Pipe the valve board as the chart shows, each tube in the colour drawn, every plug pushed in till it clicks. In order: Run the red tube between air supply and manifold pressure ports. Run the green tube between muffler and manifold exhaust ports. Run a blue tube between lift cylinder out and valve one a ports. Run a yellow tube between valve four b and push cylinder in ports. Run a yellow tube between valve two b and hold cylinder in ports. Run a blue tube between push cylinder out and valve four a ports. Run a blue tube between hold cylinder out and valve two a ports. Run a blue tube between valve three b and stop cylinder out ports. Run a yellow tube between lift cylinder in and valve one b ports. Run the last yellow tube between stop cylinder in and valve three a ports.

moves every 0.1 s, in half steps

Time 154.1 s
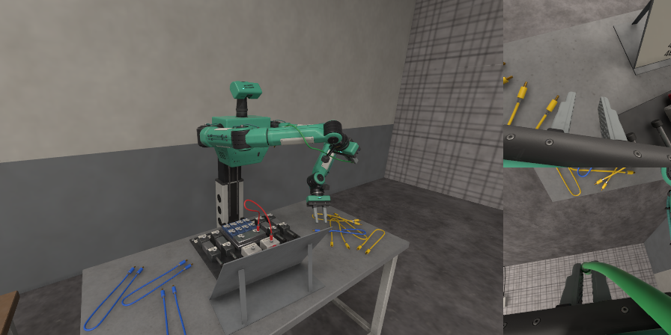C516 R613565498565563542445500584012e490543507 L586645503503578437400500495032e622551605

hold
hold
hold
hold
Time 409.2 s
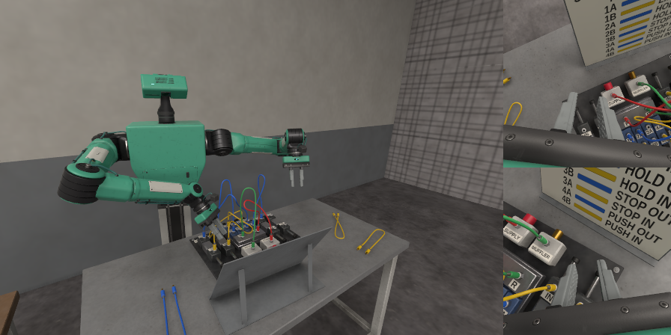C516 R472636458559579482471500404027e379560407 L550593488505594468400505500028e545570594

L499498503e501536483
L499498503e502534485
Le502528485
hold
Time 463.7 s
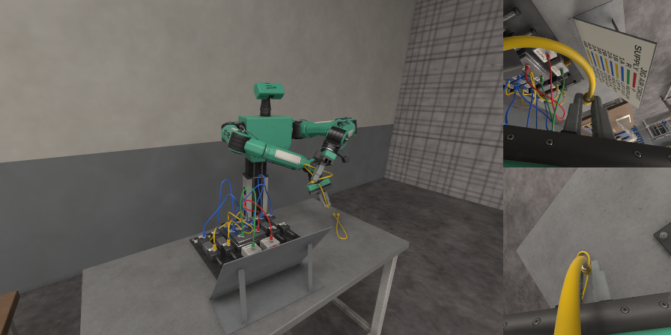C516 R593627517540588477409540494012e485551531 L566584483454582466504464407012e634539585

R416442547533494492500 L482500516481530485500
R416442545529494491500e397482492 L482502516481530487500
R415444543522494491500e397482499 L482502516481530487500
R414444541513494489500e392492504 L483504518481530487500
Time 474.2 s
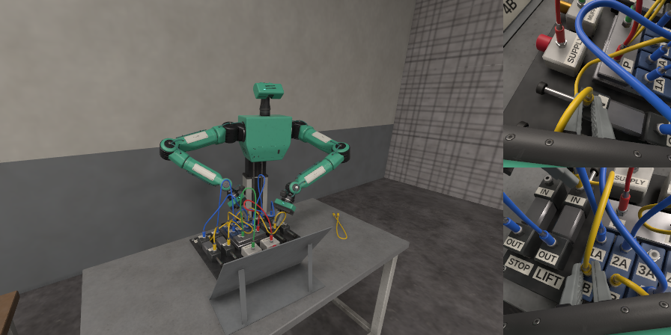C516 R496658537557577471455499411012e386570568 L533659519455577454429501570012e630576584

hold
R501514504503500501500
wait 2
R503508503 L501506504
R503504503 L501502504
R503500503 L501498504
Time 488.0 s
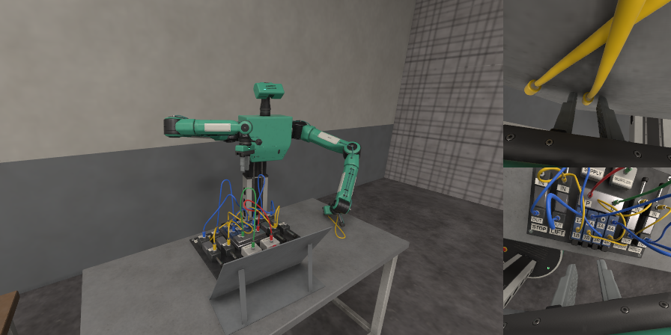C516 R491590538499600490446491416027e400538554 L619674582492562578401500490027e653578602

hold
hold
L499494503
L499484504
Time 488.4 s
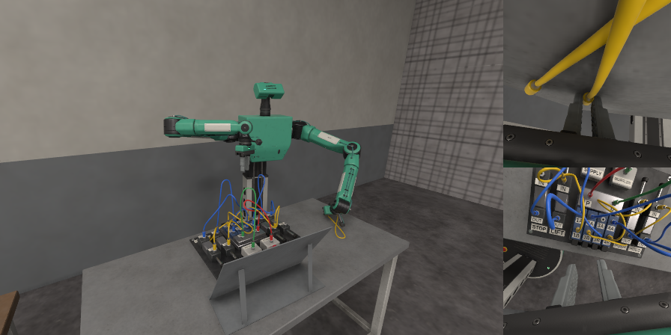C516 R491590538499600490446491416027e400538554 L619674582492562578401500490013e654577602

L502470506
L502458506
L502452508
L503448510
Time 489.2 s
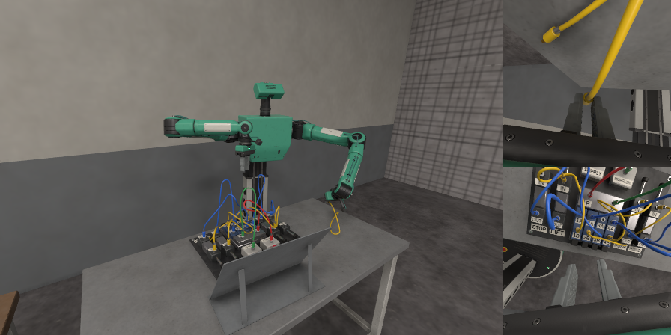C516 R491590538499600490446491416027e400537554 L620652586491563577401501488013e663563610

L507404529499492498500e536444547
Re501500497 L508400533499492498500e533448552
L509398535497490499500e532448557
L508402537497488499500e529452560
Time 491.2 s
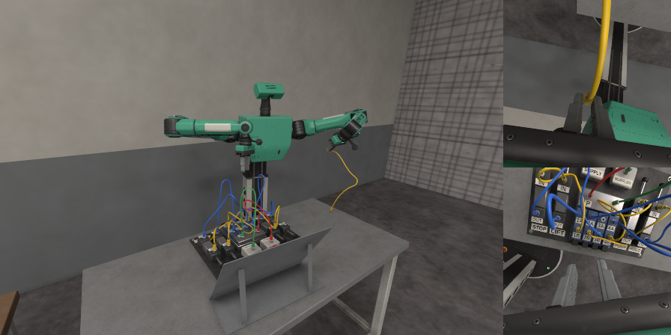C516 R492590538499600490446491416027e400538554 L616576600464572560416504446013e678530650

L456472459495482497500
L453478456495480497500e483472466
L449482451494476495500
L448484447492474496500
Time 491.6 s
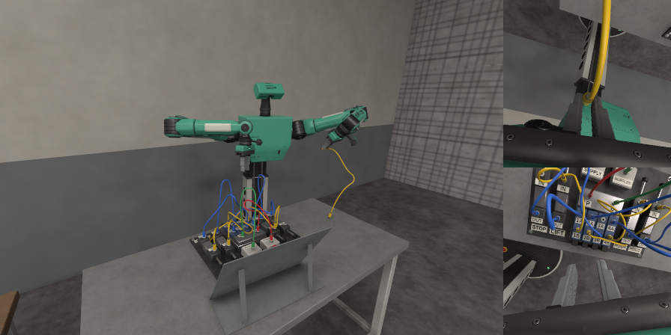C516 R492590538499600490446491416027e400538554 L607571590458575551425504433013e674524643

L447488443492474496500
L443492438492472496500
L442496436493476498500e474478451
L445500440493480498500e472480450
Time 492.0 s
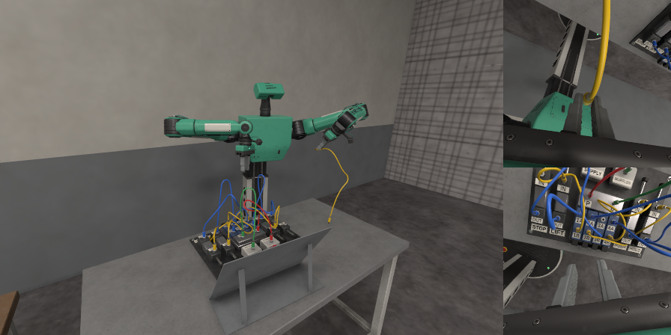C516 R492590538499600490446491416027e400538554 L595569576451578539439502421013e670520634

L450502447495482497500e474484456
L458502454495482497500
L467502462495482497500
L471502467496484499500
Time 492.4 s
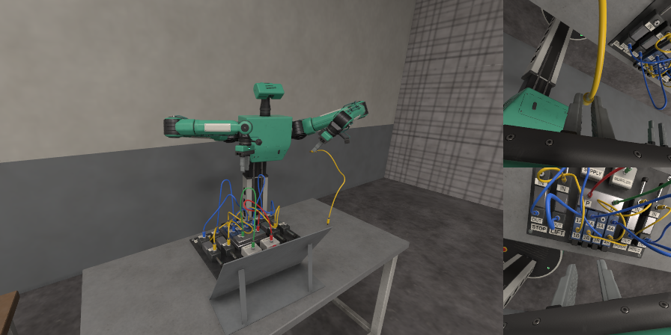C516 R491590538499600490446491416027e400538554 L585570565449580530450501413013e665517626

L476500472496490499500
L483498480
L488498489
hold
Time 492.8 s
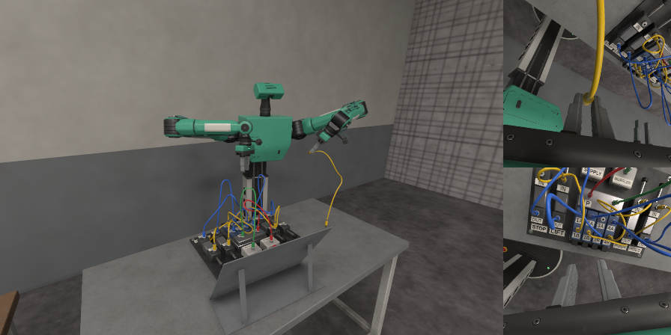C516 R491590538499600490446491416027e400538554 L581570560448581527454500411013e662516622

L499498503
hold
hold
hold
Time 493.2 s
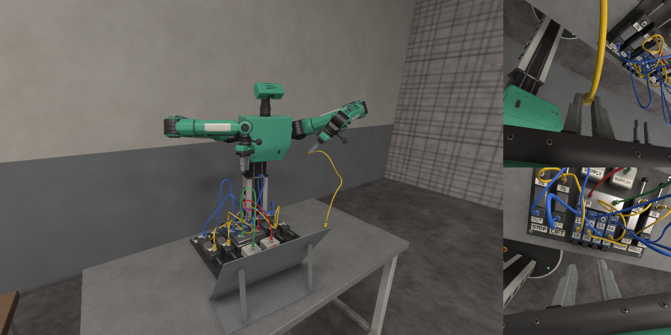C516 R491590538499600490446491416027e400538554 L581570560448581527454500411013e662516622

hold
hold
hold
hold
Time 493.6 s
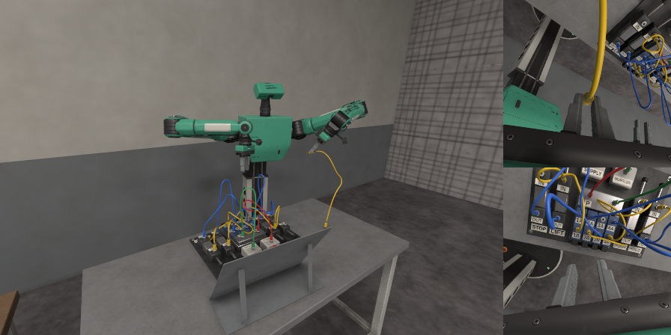C516 R491590538499600490446491416027e400538554 L581570560448581527454500411013e662516622

hold
R520504510499504498504
R543510518496508495500
R570516524494512494500
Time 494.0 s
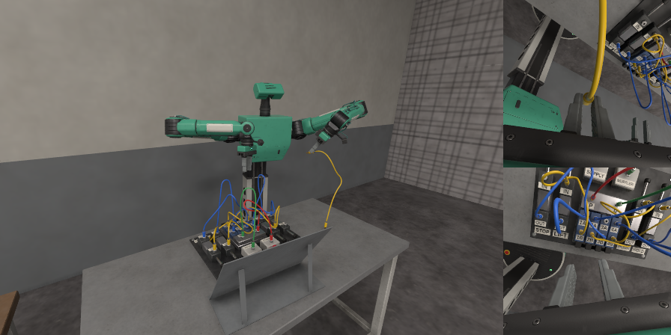C516 R496591540500599489444491418031e403537552 L581570560448581527454500411013e662516622

R587520529493516492500e574488450
R598524532493518490500e590486447
R601524535490518488500
R603526535488516487500
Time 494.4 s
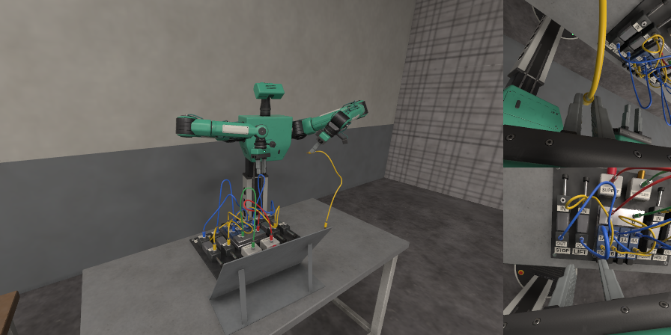C516 R516597546505598483433491426031e422535540 L581570560448581527454500411013e662516622

R602528533488514487500
R599534530488510487500
R598542524488506487500e613516471
R594552519488504487500
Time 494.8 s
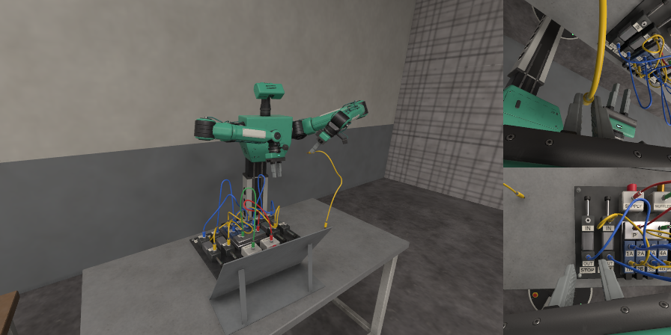C516 R538604551512596473427490433031e447537532 L581570560448581527454500411013e662516622

R591558516488504489500
R590562512488502489500
R589562510486500488500
R587562510486500488500
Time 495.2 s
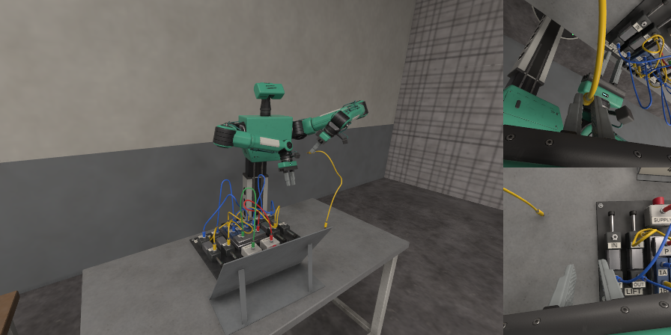C516 R558618554518592464425490435031e470546530 L582570560448581527454500411013e662516622

R587560510488500487500
R589560510488498487500
R589562510485496486500
R589562510485496486500
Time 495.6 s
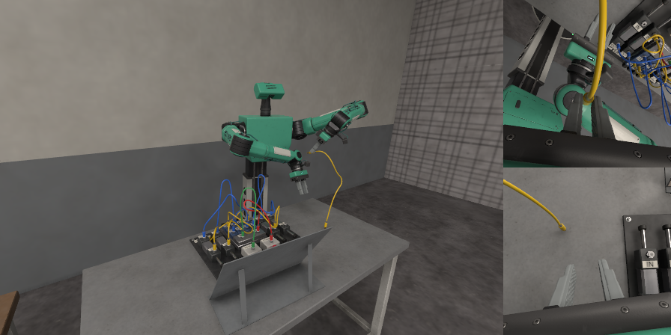C516 R578631556527586456424491435031e489557532 L582570560448581527454500411013e662516622

R587560509486498488500
R575560500488498489500
R560560490491498490500
R538550482
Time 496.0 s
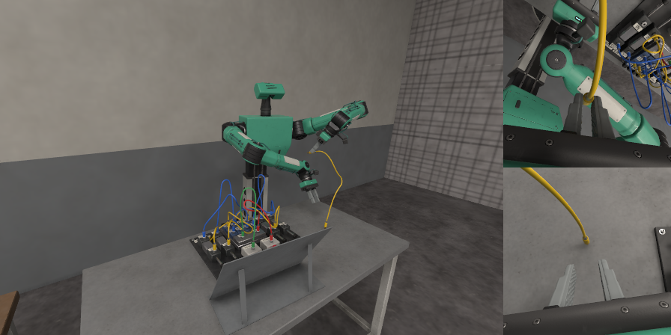C516 R595645556534580450424491435031e503568538 L582570560448581527454500411013e662516622

R519536479
R505518484
hold
hold
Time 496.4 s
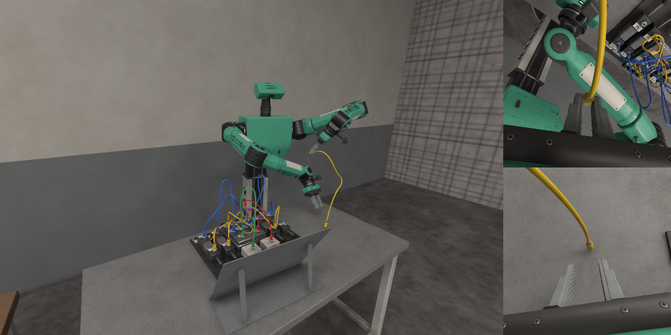C516 R598650553534579449424491435031e505571539 L582570560448581527454500411013e662516622

hold
hold
hold
R496498499
hold
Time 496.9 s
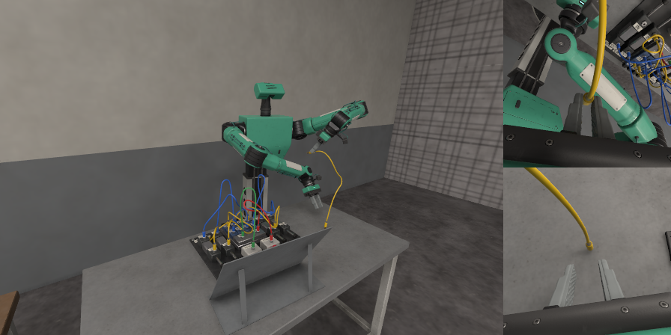C516 R598650553534579449425491435031e504571539 L582570560448581527454500411013e662516622

hold
hold
R501512491498500501500
R507528483496500501500
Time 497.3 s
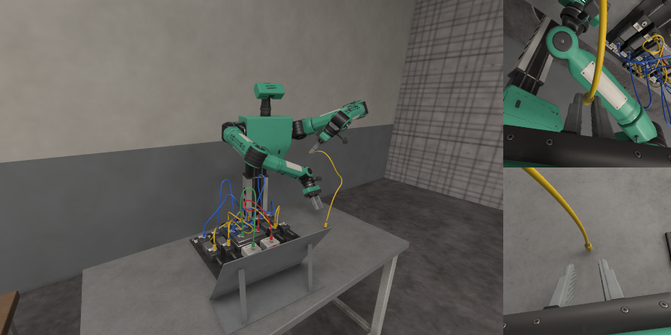C516 R598652551534579449425490435031e505571539 L582570560448581527454500411013e662516622

R511542476496500501500
R514548471496500501500
R514546471
R512538477497500499500
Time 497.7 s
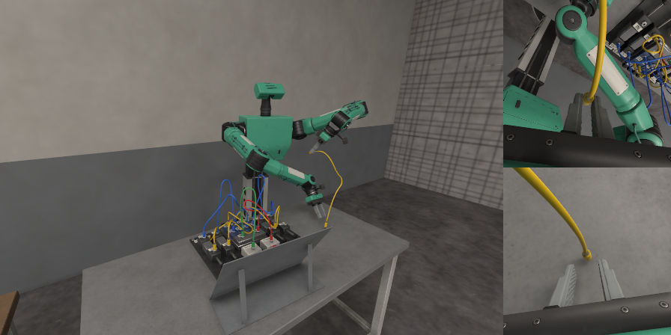C516 R602662545533578447425488435031e507577541 L582570560448581527454500411013e662516622

R510532478
R510530480
R511526482
R508522485
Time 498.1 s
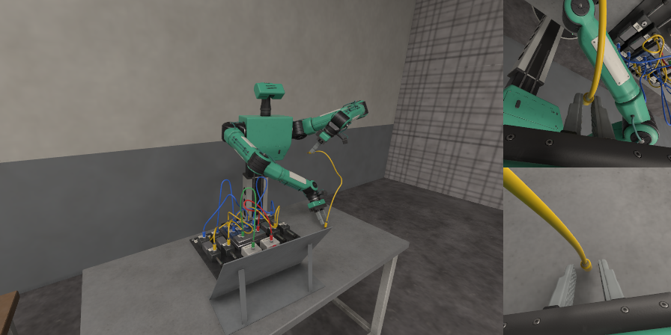C516 R604669541533578446424488436031e509581544 L582570560448581527454500411013e662516622

R504512492
R499502498
hold
hold
R496498501500500500468
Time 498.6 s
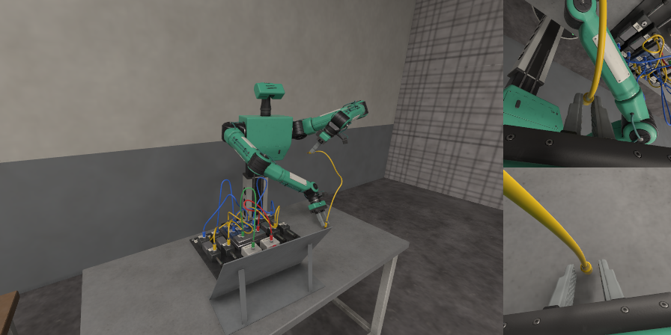C516 R605670540533578446424488436031e509582544 L582570560448581527454500411013e662516622

hold
R498498501
hold
hold
hold
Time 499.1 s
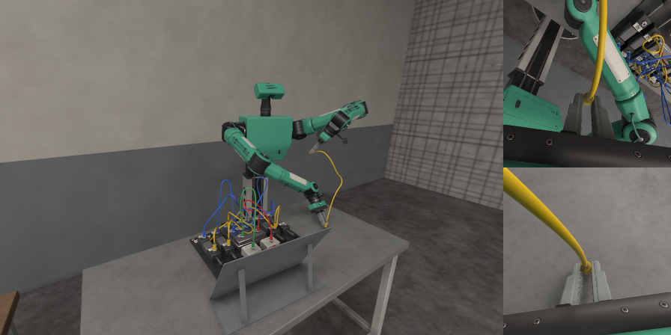C516 R605670540533578446424488436012e509582544 L582570560448581527454500411013e662516622

R486480502499502503500 L495500497493504498500
R473460502500504506500 L493502492487508498500
R458440500500504506500 L489504487480512496500
R447426498500504506500 L488506483475516495500e488490489
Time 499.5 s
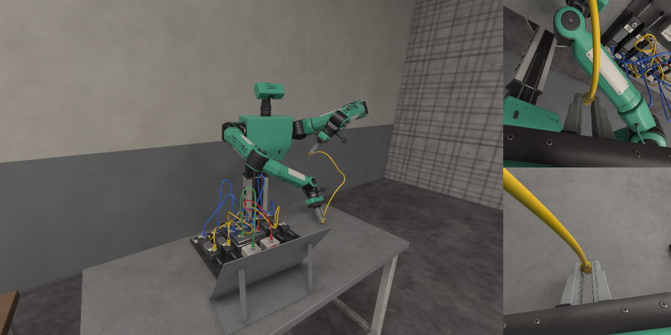C516 R599661540529579445424485437012e507576541 L581571558451584521448491415013e662516621

R436420491501502504500 L486506481473520494500e488490489
R431420486504500501500 L485506479470520492500
R430418484 L485508478469522493500
R430418484504500499500 L485508478469522495500
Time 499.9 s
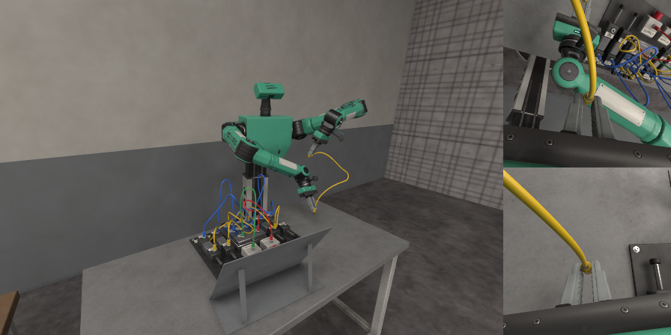C516 R584643537529580447424486437012e493563534 L578573553457590509435476428013e660514620

R429420487504498499500 L483510480472524496500
R428420485504498499500 L481514481475526495500
R426422485504498499500 L475516481475528495500
R426424483506498498500 L471516482477530495500e483504474
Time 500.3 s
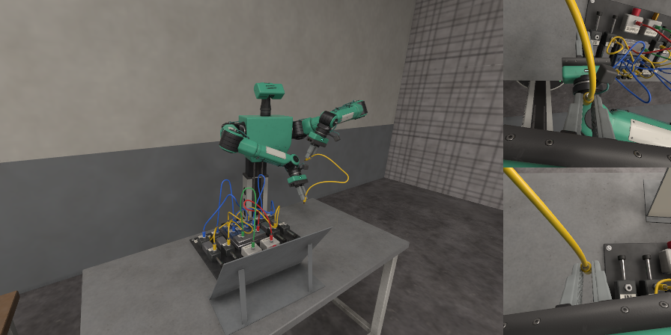C516 R569627534531581450425489435012e475550530 L574576548461592500421467448013e658516616

R426424483505498496500 L472516484477530495500e483504474
R423424482505498496500 L472514484478528496500e487506477
R424426484505496496500 L473514487478528496500
R424428484505496496500 L473514487477530495500
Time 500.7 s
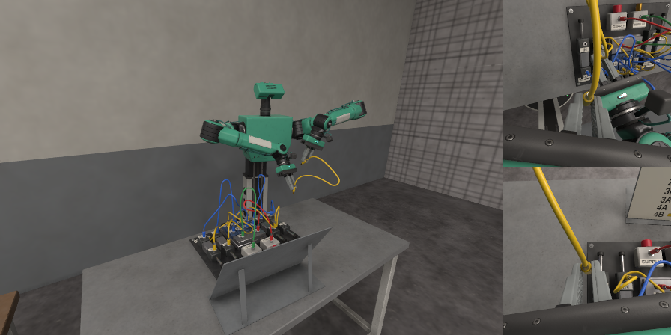C516 R553611530534582454426494433012e452539531 L569580544464593493411463473013e655516612

R421432483505496496500 L473514487477530495500
R417436482505496496500 L472514486475528495500
R415442483506496494500 L472514484475526495500
R411448484506496494500 L472514484475528495500
